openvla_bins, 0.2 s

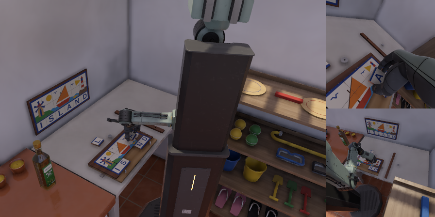R -191 155 1558, -9 80 60, 29 -55 78, 51, tips 20 20 149, 31 90 150, 8 90 150, -14 52 67. Base. Camera 1145, 8 -80 -59

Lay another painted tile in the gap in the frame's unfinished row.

137 159 106 127 146 141 81 128 128 128 128 128 128 128 128 128 128 128 128 128 128 128
